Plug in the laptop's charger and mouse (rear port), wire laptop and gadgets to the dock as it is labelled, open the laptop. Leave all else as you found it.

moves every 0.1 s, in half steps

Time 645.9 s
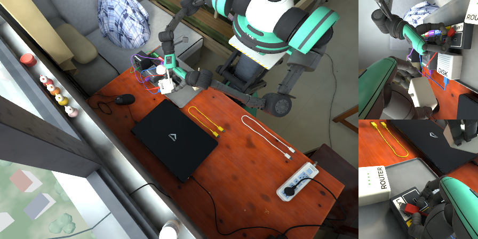C566 R491709409534594494483500401005t518533606i520560608m507545563r490543556l478542550e506675514 L485681376434575490520505402055t516487624i522417625m505416625r488421622l473422609e595670341

Rt501509496i501491495
R499504502t501500500i501500500
Rt501499500i501501500
R502506501t500498500i500502500
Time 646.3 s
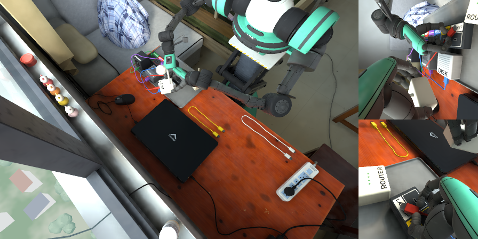C566 R491710409534594494483500401005t519533606i520560608m507545563r490543556l478542550e506675514 L484682376434575490520505402055t516487624i522417625m505416625r488421622l473422609e595670341

R502506501t500497500i500503500 Lt505443475
R502506501
R503506499
R503504499t499500500i499501500m500499505r500500503l500499501
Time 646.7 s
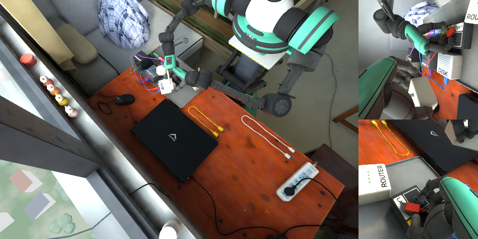C566 R491711409534594494483500401009t519530606i520563608m507545563r490543556l478542550e506675514 L484681376434575490520505402055t517487625i521417625m505417625r488421622l473422609e595670341

R503504499
hold
Rr500499502l501500501
Rt499501501l501500501
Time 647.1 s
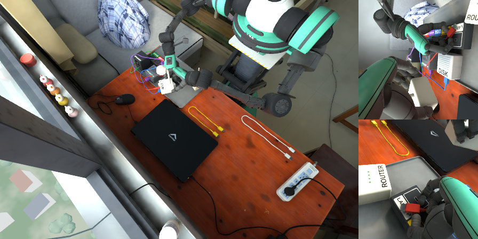C566 R492711409534594494483500401009t518530606i519563607m507544568r490543559l478541552e506675514 L485681376434575490520505402055t517487625i521417625m505417625r488421622l473422609e595670341

Rl501500501
Ri499501501r500499501l500500502
hold
hold
R501502498l500499501
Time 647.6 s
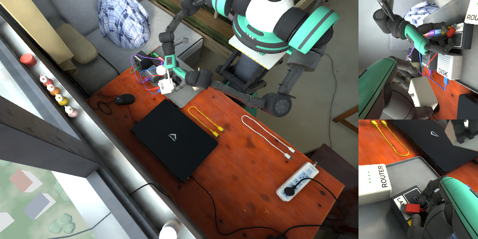C566 R492711409534594494483500401009t518530606i519563608m507544568r490542560l478541554e506675514 L485681376434575490520505402055t517487625i521417625m505417625r488421622l473422609e595670341

R501500498500494500500
R501500498503482499500t499501501i501500500
R501500496504474499500l501500500
R501500496504470499500
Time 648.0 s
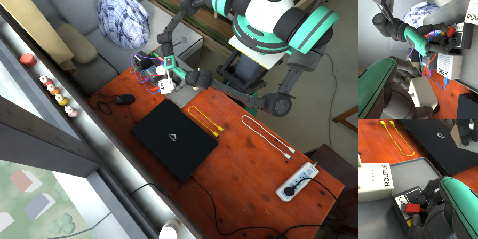C566 R492711409534594500494502400009t518530607i519564608m507544568r490541561l478540554e504675511 L485681376434575490520505402055t517487625i521417625m505417625r488421622l473422609e595670341

R503500499504470499500t499501500
R503500499504470499500
R501502498502476501500i499500500
hold
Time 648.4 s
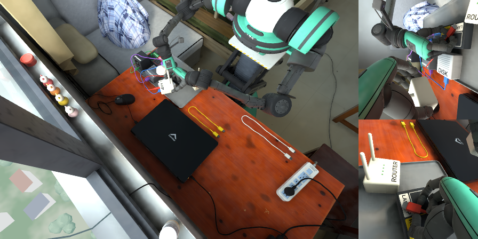C566 R492711409533594509515504401008t518531607i519563608m507544568r490541561l478540554e500676505 L484681376434575490520505402055t517487625i521417625m505417625r488421622l473422609e595670341

Rt499500499
hold
Rt500499499
Rt501499500
Ri500501501
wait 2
R499502502500500500500t499505500i499496500m499500507r500499506l500499505
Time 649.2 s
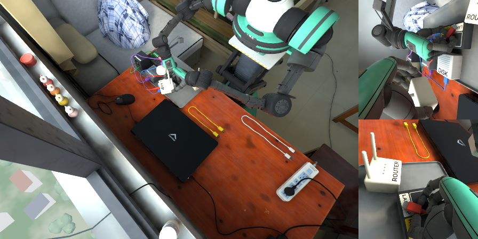C566 R492711409533594509516504401008t518530606i519563607m507544568r490541561l478540554e500676505 L485681376434575490520505402055t517487625i521417625m505417625r488421622l473422609e595670341

R499502502498500499500
Rt500504500i500496500r500499504
Rt501504498i501495498m500500501
Rt502517491i503484491m500500497r500500498l501500498 Lt502443475r501509498
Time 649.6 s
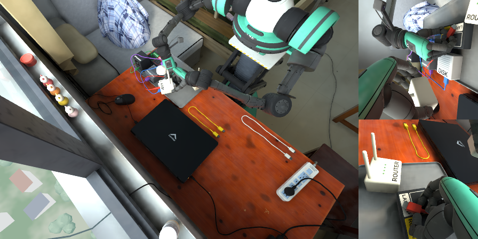C566 R492711409533594508516503401004t517533607i518561608m506543574r490540566l478539559e500676505 L485681376434575490520505402055t517487625i521417625m505417625r488421622l473422609e595670341

R500504500t504526482i505475482r500500497
Rt505529479i506473479m500500497r500500497l501501497
Rm500500497r500500497l501501497
Ri506474481m500500497r500500497
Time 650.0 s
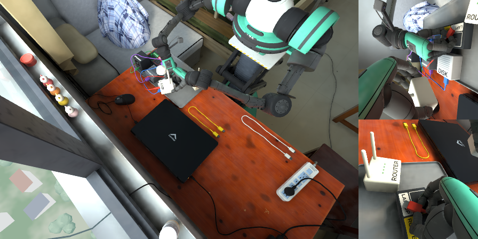C566 R492711409533594508516503401002t518535606i518560606m506543570r490540562l479540556e500676505 L484681376434575490520505402055t517487624i522417625m505417625r488421622l473422609e595670341

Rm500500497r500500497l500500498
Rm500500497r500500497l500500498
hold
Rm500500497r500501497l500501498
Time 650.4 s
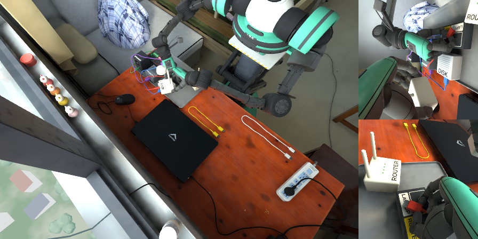C566 R492711409533594508516503401001t518536606i518560606m506543566r490540559l479540553e500676505 L484681376434575490520505402055t517487624i522417625m505417625r488421622l473422609e595670341

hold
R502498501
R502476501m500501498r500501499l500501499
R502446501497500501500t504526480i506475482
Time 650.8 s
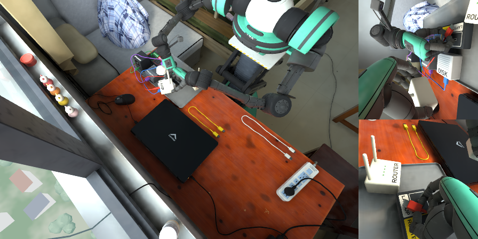C566 R492708409533594508516503401001t518536606i518560606m506544563r490541557l478541551e500676505 L484682376434575490520505402055t517487624i522417625m505417625r488421622l473422609e595670341

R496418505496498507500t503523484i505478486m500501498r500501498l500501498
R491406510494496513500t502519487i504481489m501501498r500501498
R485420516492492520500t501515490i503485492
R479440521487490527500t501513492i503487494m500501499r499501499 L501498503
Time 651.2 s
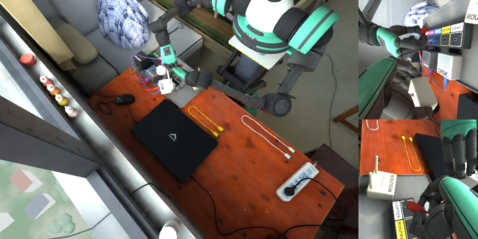C566 R489691411522598504520500402003t518535606i519560607m507545561r490542555l478542550e497670507 L484681376434575490520505402055t517487624i522417625m505417625r488421622l473422609e595670341

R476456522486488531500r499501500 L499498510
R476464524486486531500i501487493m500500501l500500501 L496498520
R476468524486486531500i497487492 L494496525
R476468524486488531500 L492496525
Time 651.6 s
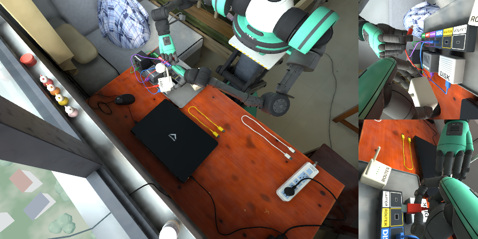C566 R482684416499600494530494405002t516536605i526559607m507545562r490543555l478542550e498666513 L483681380434575490520505402055t517487624i522417625m505417625r488421622l473422609e594670342

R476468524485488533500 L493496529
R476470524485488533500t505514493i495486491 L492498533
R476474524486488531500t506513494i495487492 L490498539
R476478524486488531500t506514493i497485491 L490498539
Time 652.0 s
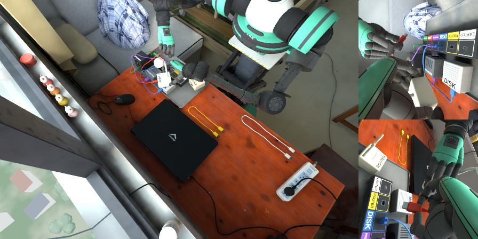C566 R476677420477596482540492409003t518535606i518560607m507545562r490543555l478542551e503668518 L481681387434575490520505402055t517487624i522417625m505417625r488421622l473422609e591670345

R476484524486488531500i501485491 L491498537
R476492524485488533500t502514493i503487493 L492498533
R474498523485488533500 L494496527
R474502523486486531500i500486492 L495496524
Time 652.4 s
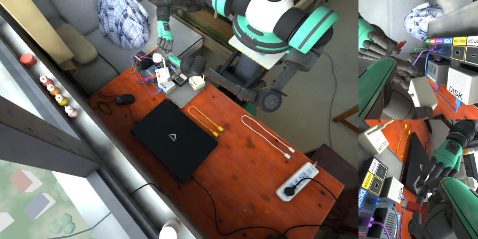C566 R470676424458585468550492413003t519535606i522560608m507545562r490543555l478542551e512676519 L479681393434575490520505402055t517487624i522417625m505417625r488421622l473422609e587670347

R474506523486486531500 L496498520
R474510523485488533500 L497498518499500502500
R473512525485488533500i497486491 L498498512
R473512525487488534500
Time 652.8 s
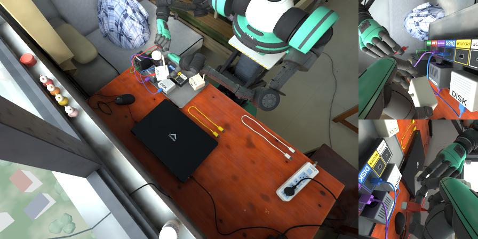C566 R463677429443569455559496419003t518535606i522560608m507545562r490543555l478542551e523683519 L478682397434575490520505402055t517487624i522417625m505417625r488421622l473422609e586670349

R473512525485490533500
R474518523486488531500
R472534523486488531500
R474550521489488530500
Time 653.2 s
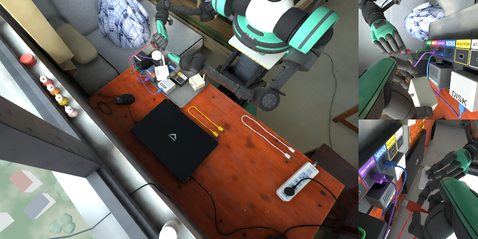C566 R457682433434549443566501425003t519534606i520560607m507545562r490543555l478542551e533689517 L478682396434575490520505402055t517487624i522417625m505417625r488421622l473422609e586670349

R483556514492494519500
R494550505498498508500
R500530500
hold
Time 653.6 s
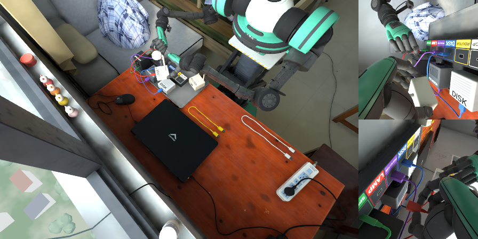C566 R455691434432544441567504426003t519534606i520560607m507545562r490543555l478542551e539692515 L478682396434575490520505402055t517487624i522417625m505417625r488421622l473422609e586670349

R502500501
hold
hold
hold
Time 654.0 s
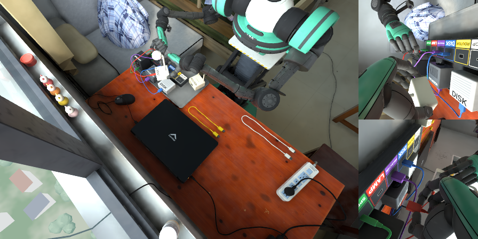C566 R455691434432544441567504426003t519534606i520560607m507545562r490543555l478542551e539692515 L478682396434575490520505402055t517487624i522417625m505417625r488421622l473422609e586670349

hold
hold
R502510501495494503500
R501524503489488503500
R503538503484484503500
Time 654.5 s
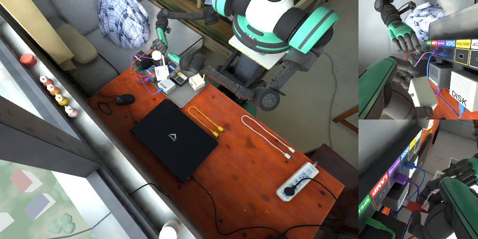C566 R456693434434541437570502429003t519534606i520560607m507545562r490543555l478542551e540693514 L478682396434575490520505402055t517487624i522417625m505417625r488421622l473422609e586670349

R503544505484484505500
R501538503491488503500t503513494
R502526501496494501500
R502512501
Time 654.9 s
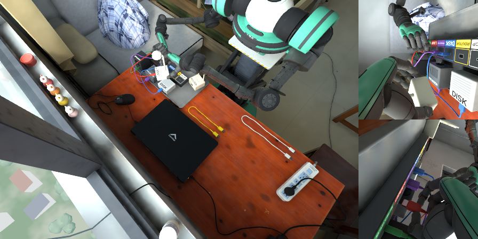C566 R456700435439534428576498435004t520534606i520559607m507545562r490543555l478542551e541695511 L478682396434575490520505402055t517487624i522417625m505417625r488421622l473422609e586670349

R502504501
hold
hold
R500498500501502503500
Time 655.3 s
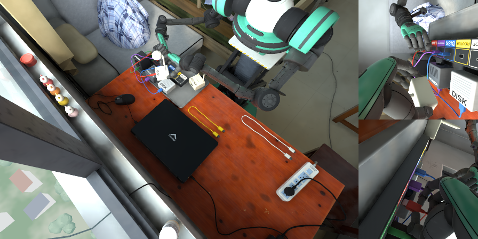C566 R456701435439534428576498435004t521534606i520559607m507545562r490543555l478542551e542695511 L478682396434575490520505402055t517487624i522417625m505417625r488421622l473422609e586670349

R502498501506504508500
R504498501509506511500
R502500501508506509500
R500502500
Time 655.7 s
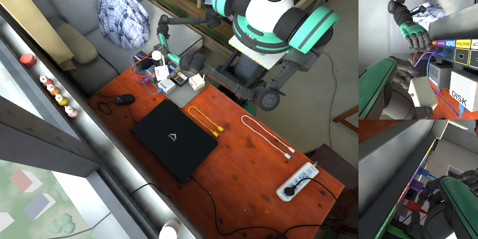C566 R456701435435534432573505432004t521534606i520559607m507545562r490543555l478542551e544695512 L478682396434575490520505402055t517487624i522417625m505417625r488421622l473422609e586670349

R500504500500500500500
R502504501
R502502501
R502502501
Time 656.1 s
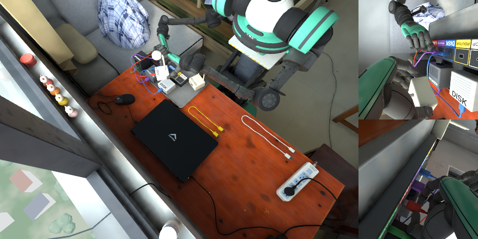C566 R456702435435534432573505432004t521534606i520559607m507545562r490543555l478542551e544695511 L478682396434575490520505402055t517487624i522417625m505417625r488421622l473422609e586670349

R500504500
hold
R500504500500498500500
R502504501500496500500t501517491i502484489
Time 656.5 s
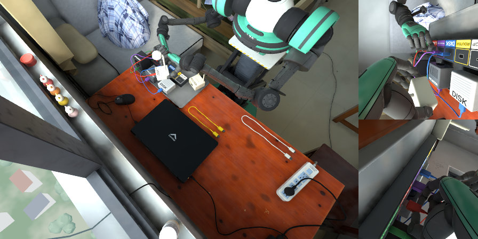C566 R456702435435534432574505433004t520534606i520559607m507545562r490543555l478542551e544695511 L478682396434575490520505402055t517487624i522417625m505417625r488421622l473422609e586670349

R501504503500496500500t502520489i503482487
R499504502t503523486i504480485
R498504499500504500500t503526484i505478484
R500504500500508500500t503528481i506476482
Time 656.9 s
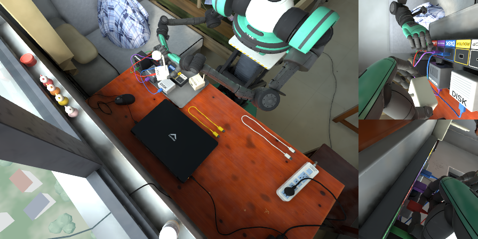C566 R456703435435534432574505432003t520535606i519559606m507545562r490543555l478542551e543695511 L478682396434575490520505402055t517487624i522417625m505417625r488421622l473422609e586670349

Rt503529480i506475481
R500504500
R500504500500498500500 Lt501443475m499520495
R500504500500496500500
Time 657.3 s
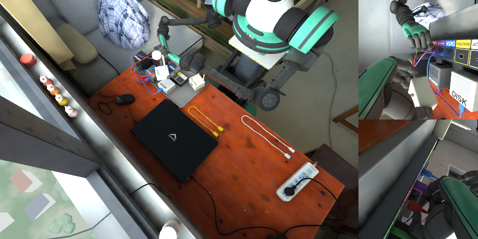C566 R456703435435534432573505432002t519535606i518559606m507545562r490543555l478542551e545695511 L478681396434575490520505402055t516487624i521417625m504417625r488421622l473422609e586670349

hold
R500504500500498500500
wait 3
R500506500
hold
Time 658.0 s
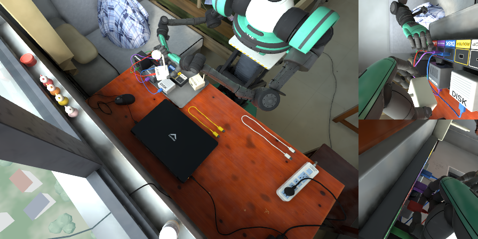C566 R456703435435534431574505433002t519535606i518559606m507545562r490543555l478542551e544695511 L478681396434574490520505402055t515487624i521417625m504416625r487421622l473422609e586670349

R500508500500502500500
R500508500500504500500
hold
R500508500502504501500
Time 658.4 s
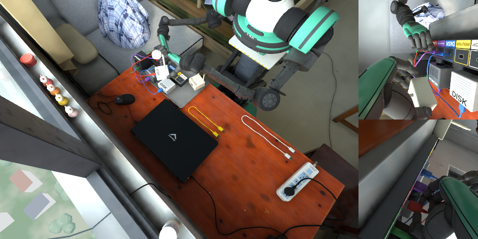C566 R456703435434533433573505432002t519535606i518559606m507545562r490543555l478542551e545695511 L478681397434574490520505402055t515487624i521417625m504416625r487421622l473422609e586670349

hold
R500510500500504500500
R499510497500504500500 Lt504443475m501520495r500510498
R499508497502504501500
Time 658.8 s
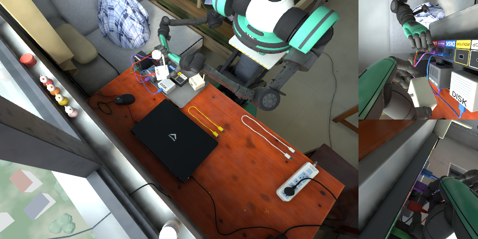C566 R456703435433534434571505430002t519535606i518559606m507545562r490543555l478542551e546696511 L478681397434574490520505402055t515487624i521417625m504416625r487421622l473422609e586670349

R498508499502504501500
R499508497
R499508497502504501500
hold
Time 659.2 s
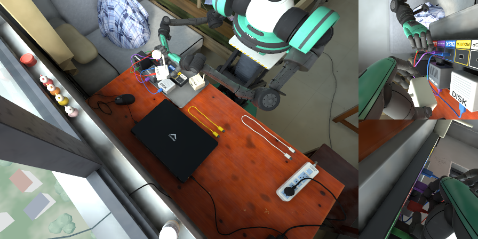C566 R456703435432534435570505429002t519535606i518559606m507545562r490543555l478542551e546696511 L478681397434574490520505402055t515487624i521417625m504416625r487421622l473422609e586670349

R499508497499500502500
R499508497499496502500
R499508497502496501500
hold
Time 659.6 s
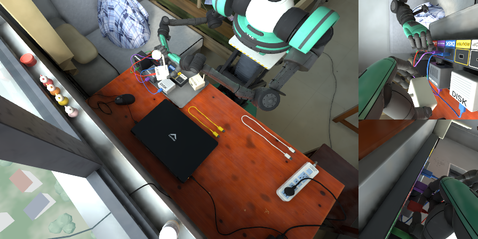C566 R456703435433534434572505430002t519535606i518559606m507545562r490543555l478542551e546695511 L478681397434574490520505402055t515487624i521417625m504416625r487421622l473422609e586670349

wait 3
R499508497
hold
R497508497
hold
R497510497
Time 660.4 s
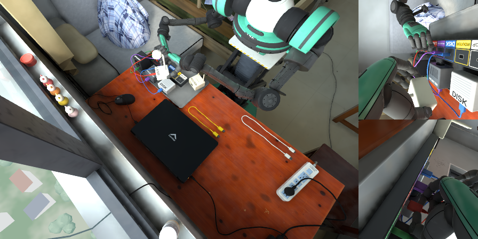C566 R456703435433534434572505431002t519535606i518559606m507545562r490543555l478542551e545695511 L478681397434574490520505402055t515487624i521417625m504416625r487421622l473422609e586670349

Lt505443475m500520495
hold
hold
R497510495
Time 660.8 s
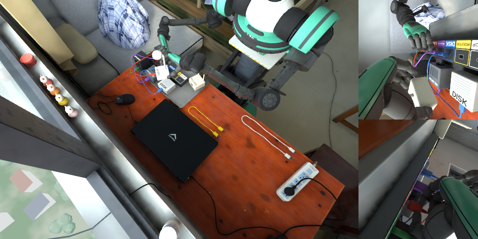C566 R456703435433534433572505431002t519535606i518559606m507545562r490543555l478542551e545695511 L478681397434574490520505402055t516487624i521417625m504417625r487421622l473422609e586670349

hold
hold
hold
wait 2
R497510497503500499500
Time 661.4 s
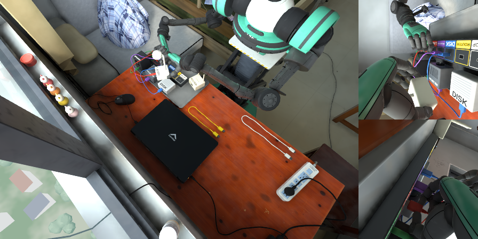C566 R456703435434534433572505431002t519535606i518559606m507545562r490543555l478542551e545695511 L478681397434574490520505402055t516487624i521417625m504417625r487421622l473422609e586670349

R499510497505498497500
R499510497506498495500
R499510497506498494500
R501508498507496492500
